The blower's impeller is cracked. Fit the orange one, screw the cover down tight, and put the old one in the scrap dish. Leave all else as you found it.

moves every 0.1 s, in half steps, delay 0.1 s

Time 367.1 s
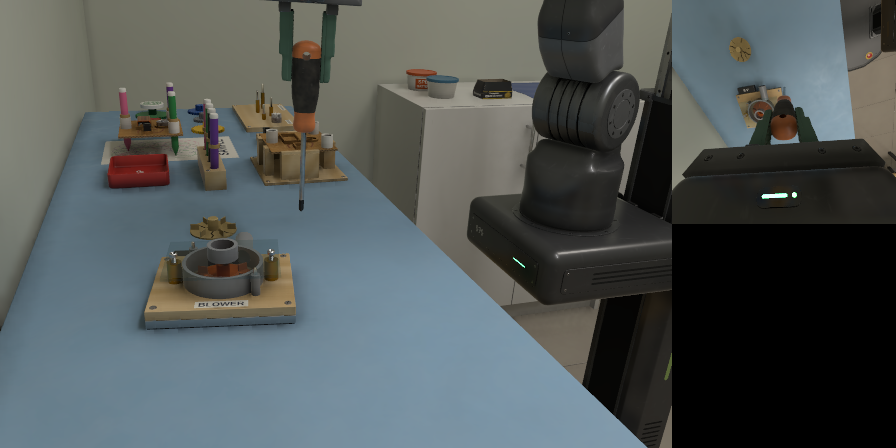C523 R494529424497600504598502521031e574443463

R487490471500404497500
R487490471500404497500
R487490471500404497500
R487490471498404496500
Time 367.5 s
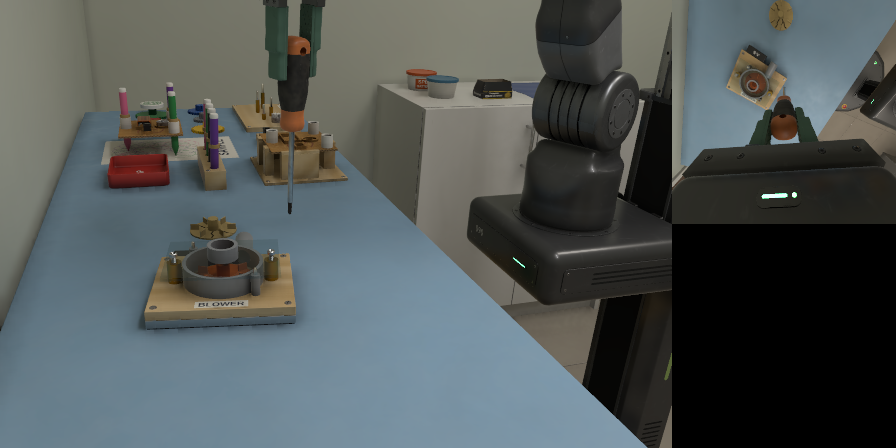C523 R491527418497600502559500581031e571444459

R487490471497406497500
R488490470498406499500
R489490473500408497500
R489492476500420497500
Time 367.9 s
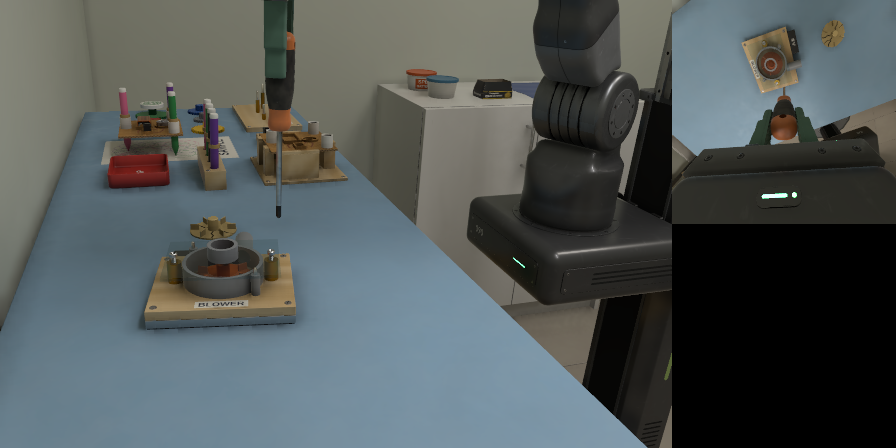C523 R488525411499600500491500600031e567447456

R492496481498434499500
R496508486498452499500
R498520493498468499500
R500530497500484500500
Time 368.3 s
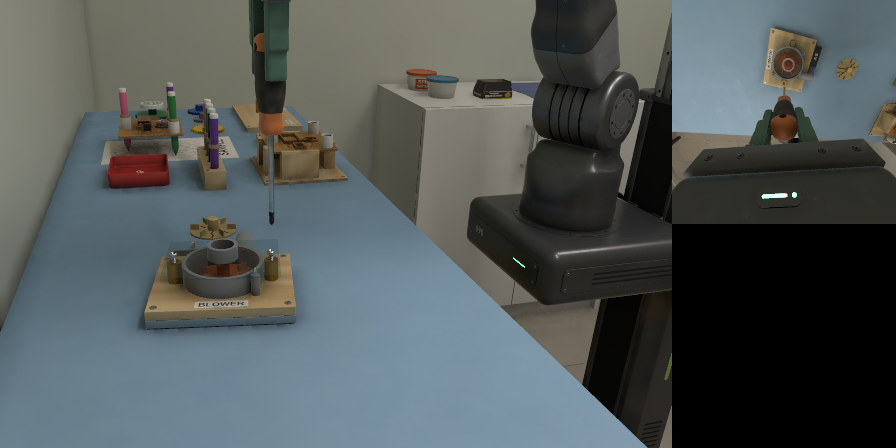C523 R486528407501600499453501588031e564448453

R502530501
R503518503
R500504503500500500500
hold
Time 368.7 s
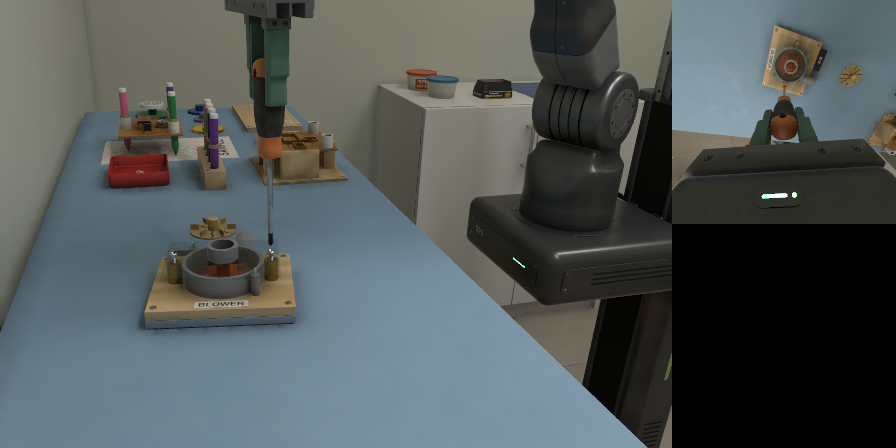C523 R486532407500600500452500588031e563449452

R502498501
hold
hold
R502498504
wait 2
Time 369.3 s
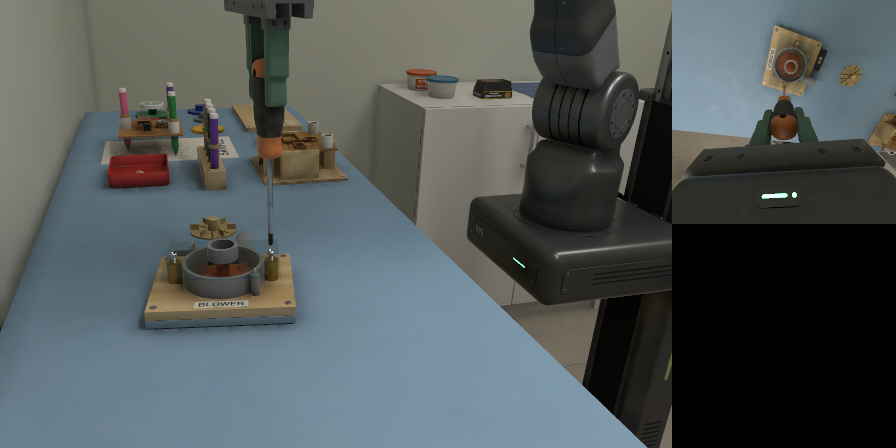C523 R486532407500600500452500588031e563449452

hold
R503500503
R503504503
R503512503
R503516503500508500500
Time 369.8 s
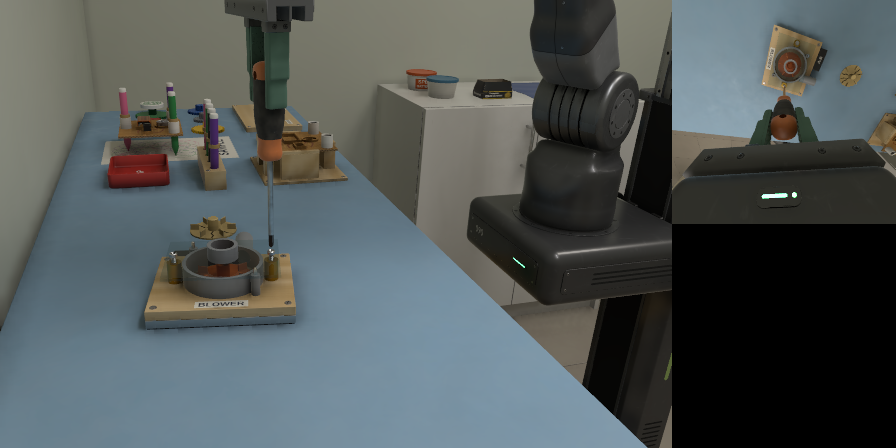C523 R486534407500600500453500588031e563449452

R502510501500546500500
R502506504500586500500
R500506503500606500500
R500506503500612500500
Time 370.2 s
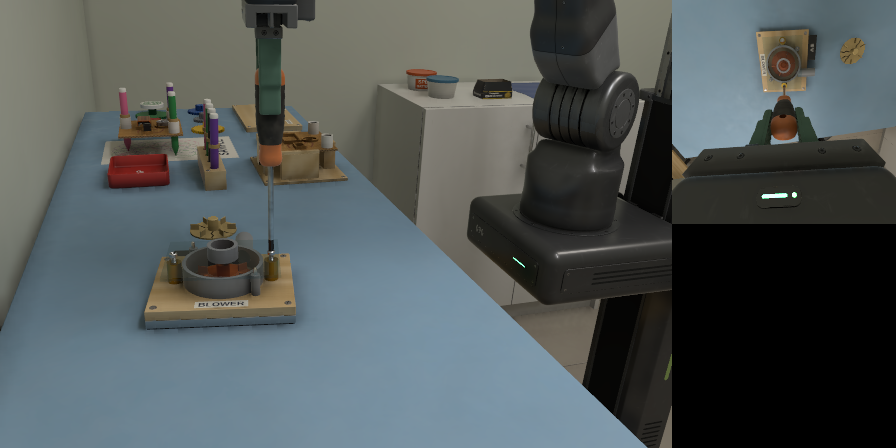C523 R486534408500600499505501600031e563449452

R502504504500612500500
R503504503500610500500
R503504503500610500500
R502504501501612498500
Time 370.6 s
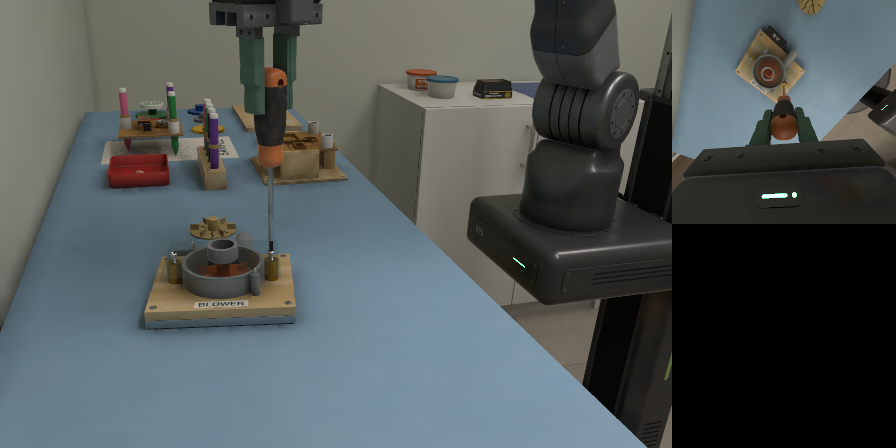C523 R486534408499600499577501563031e564449452

R502504501501612498500
R503504503500610500500
R503504503500610500500
R503504503500612500500
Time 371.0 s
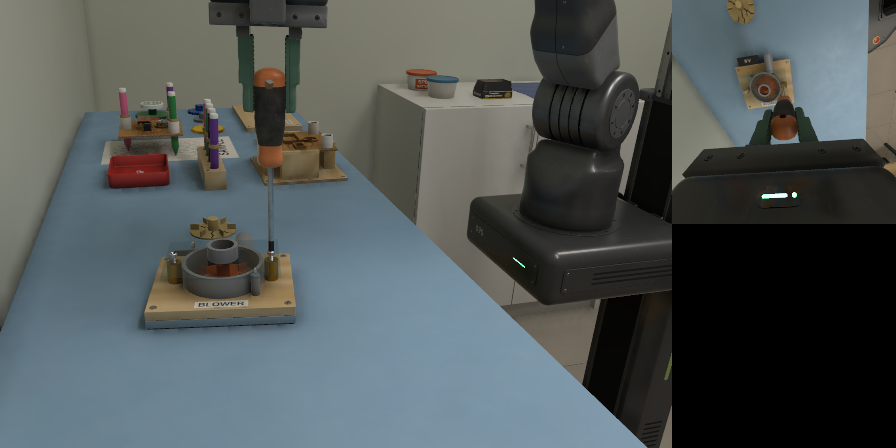C523 R487534408499600500597501474031e564449452

R502504501500612500500
R502504501500610500500
R502504501500610500500
R502504501500610500500
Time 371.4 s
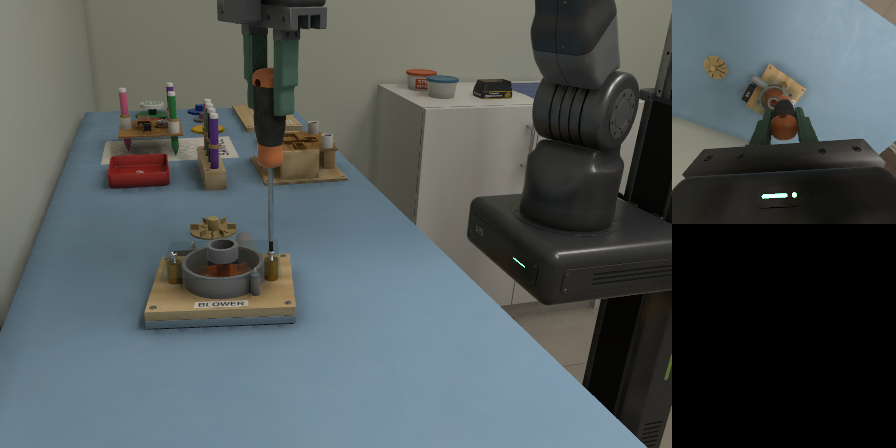C523 R487534408499600500546500411031e564449452

R502504501500612500500
R502504501500612500500
R502504501500610500500
R502504501500610500500
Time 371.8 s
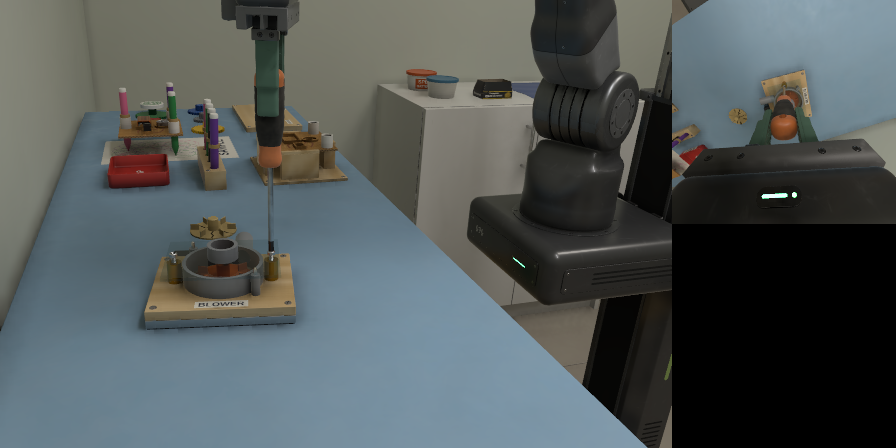C523 R487534407500600500475500403031e564449452

R502504501500612500500
R502504501500612500500
R500504503500610500500
R499504502500610500500
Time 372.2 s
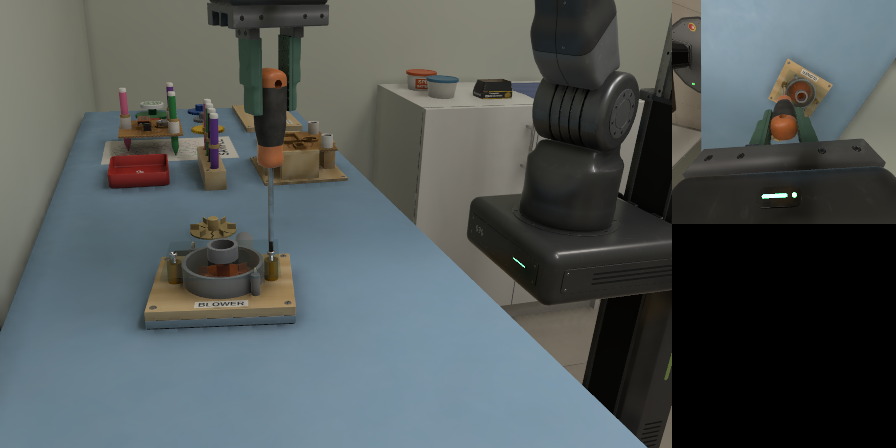C523 R487535407500600500411500454031e563449452

R499504502500612500500
R500504503500612500500
R500504503500610500500
R500504503500604500500
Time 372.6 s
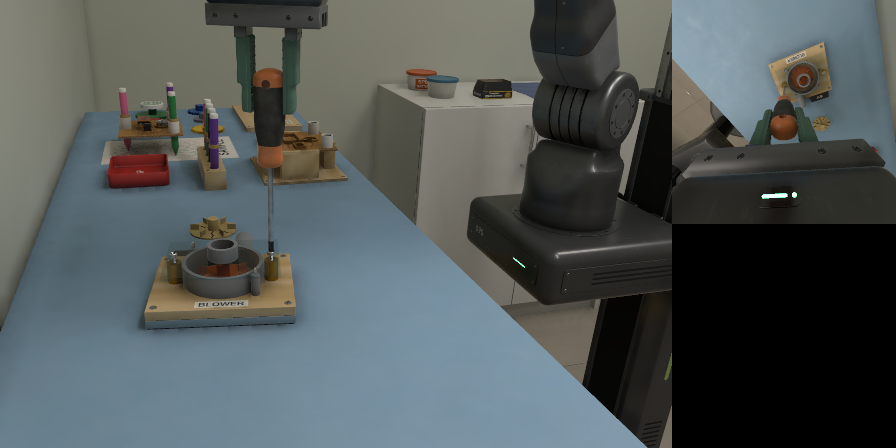C523 R486535407500600500406500535031e563449452

R500504503500566500500
hold
R502504501
hold
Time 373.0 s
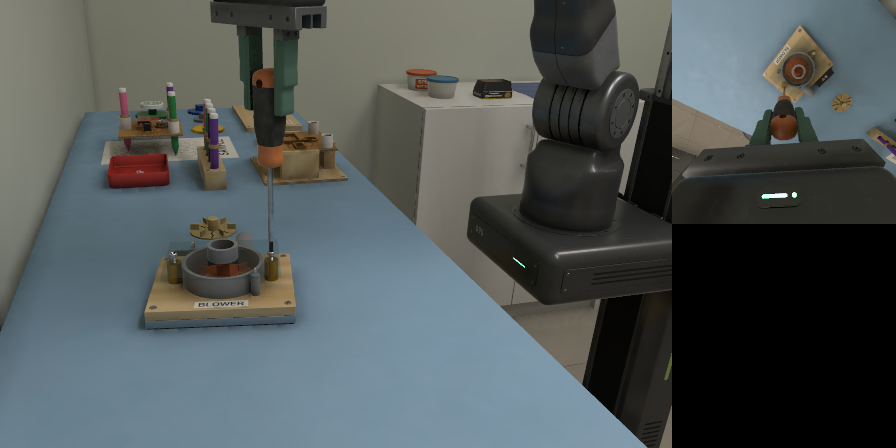C523 R486535407500600500420500560031e563449452

R502502501
R502494501
R502486501500492500500
R502486501500452500500
R503494503500410500500
